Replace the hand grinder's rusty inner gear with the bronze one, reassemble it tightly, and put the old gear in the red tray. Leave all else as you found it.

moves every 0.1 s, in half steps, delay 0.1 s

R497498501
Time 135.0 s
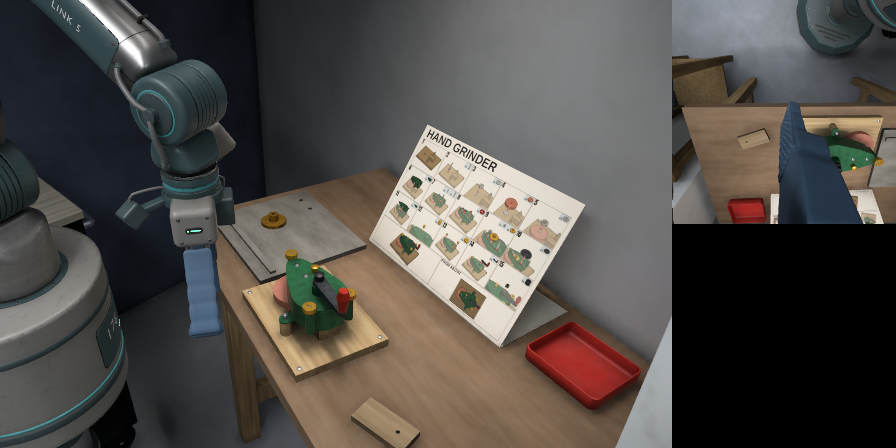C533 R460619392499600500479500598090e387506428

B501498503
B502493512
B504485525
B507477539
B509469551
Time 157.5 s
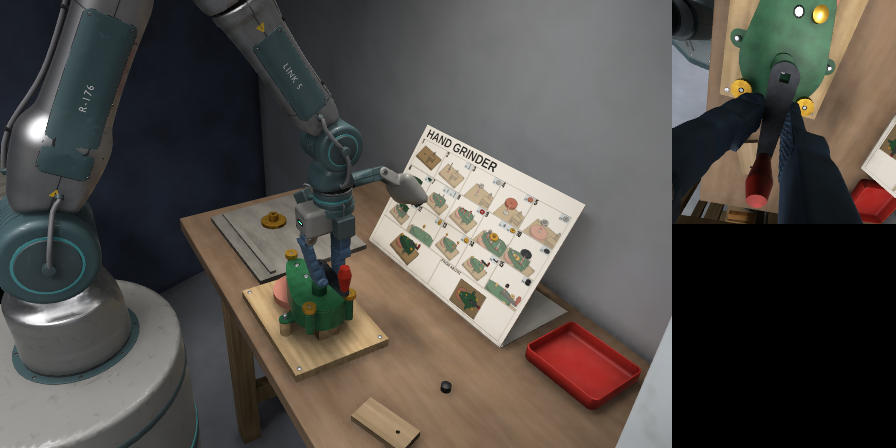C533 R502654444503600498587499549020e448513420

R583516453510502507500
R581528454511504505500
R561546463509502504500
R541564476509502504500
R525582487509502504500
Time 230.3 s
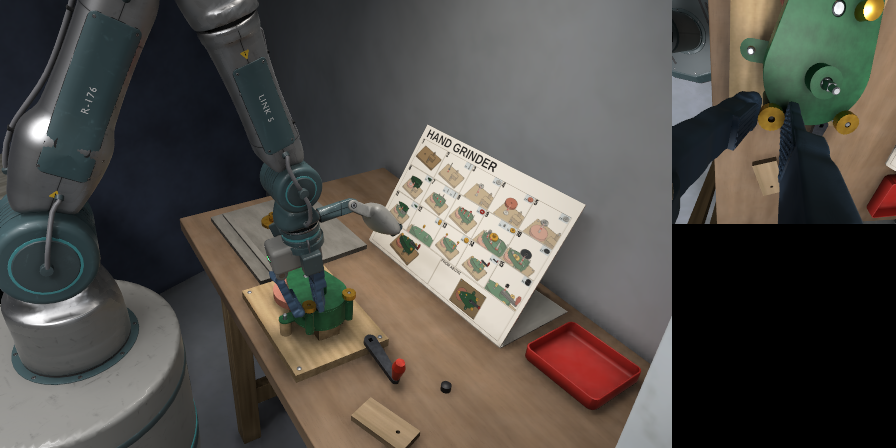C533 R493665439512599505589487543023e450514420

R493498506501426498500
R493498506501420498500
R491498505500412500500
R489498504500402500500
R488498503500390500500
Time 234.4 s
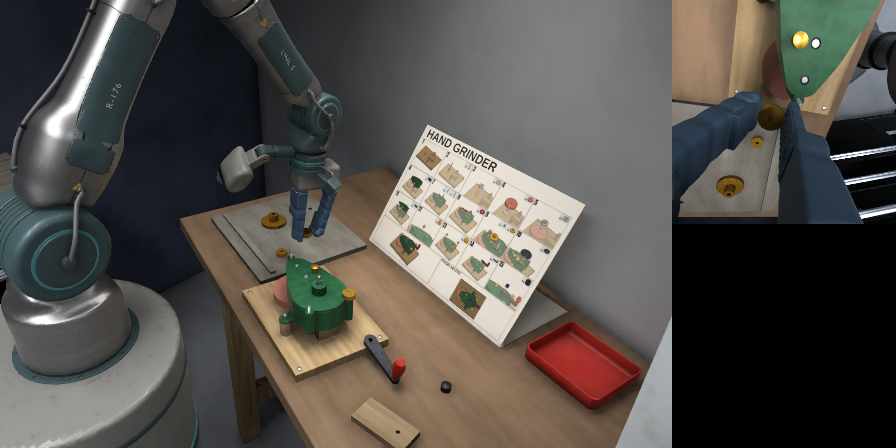C533 R483658485487599493407486466023e448521443

R482558603504620500500
R484572600504620500500
R485576596504618500500
R486582588504612500500
R488582573503598497500
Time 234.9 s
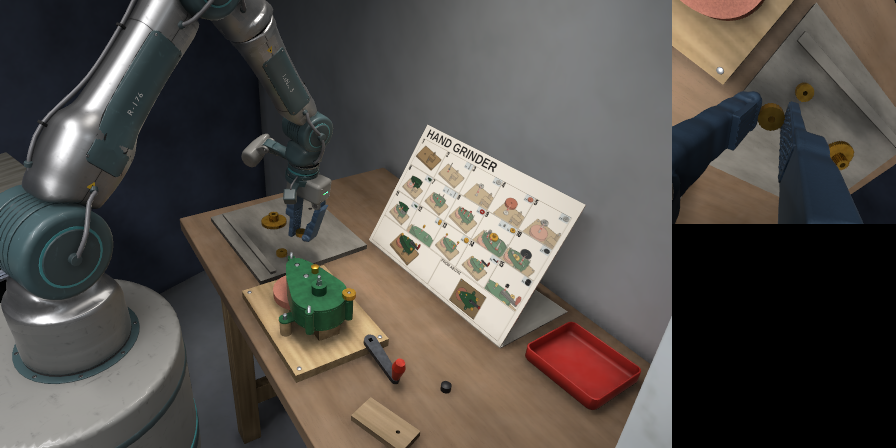C533 R479674510488599507423487562023e451533458

R494570545503562497500
R497550516503526497500
R500524500
hold
hold
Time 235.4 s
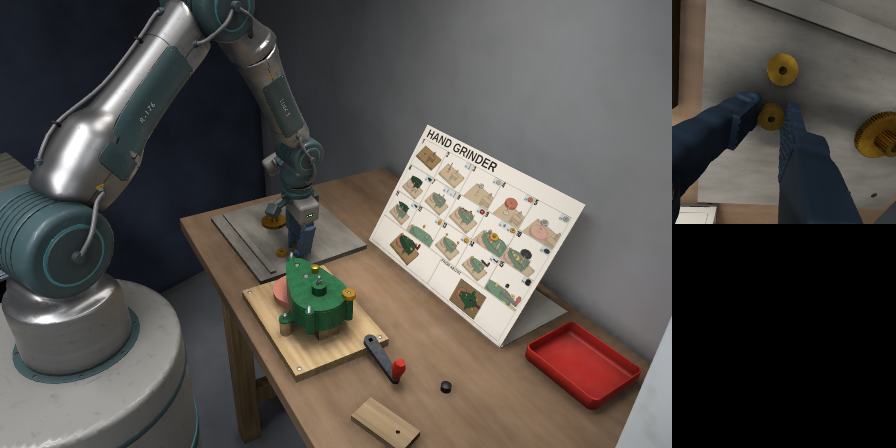C533 R478688518494599512450486586023e453543468

hold
hold
R501500498
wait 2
R499500497500500500510
R499500497500500500507
hold
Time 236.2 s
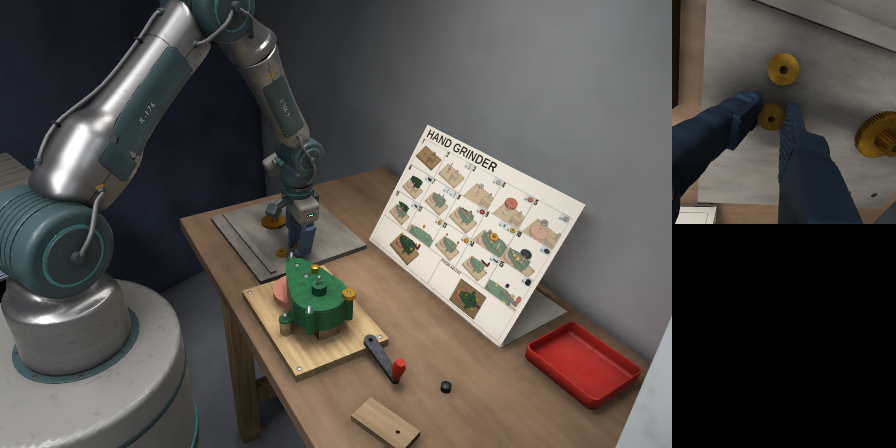C533 R479688518493599512450486586024e453543468

hold
R500490500
R497470501
R506446485502524501500
R520424452502564501500
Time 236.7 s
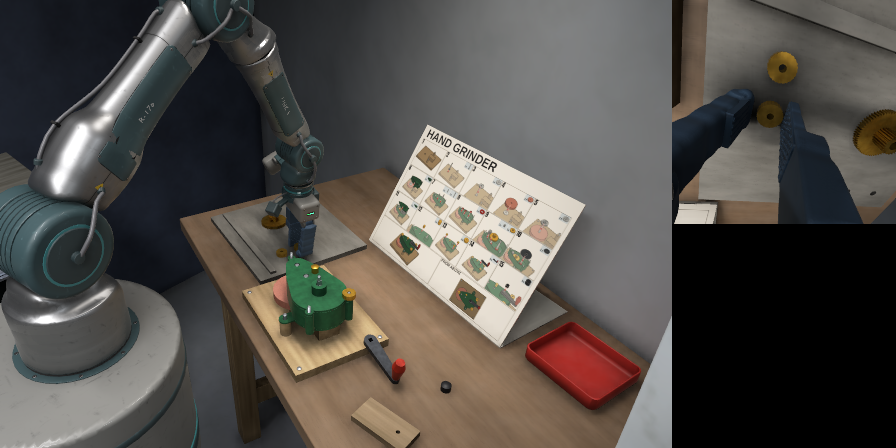C533 R479686518493599511450487586030e453542467

R536414420502598501500
R544414403500612500500
R548420399500616500500
R549426397500618500500
R551438391498618499500
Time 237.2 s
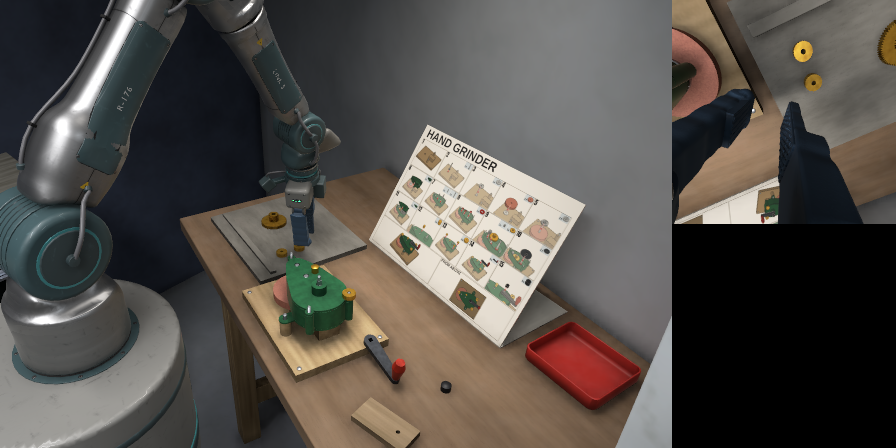C533 R487666500503599514524486596030e448525449

R553456381498618499500
R555470376498618499500
R557476372498616499500
R557478372497616501500
R556480369497618501500
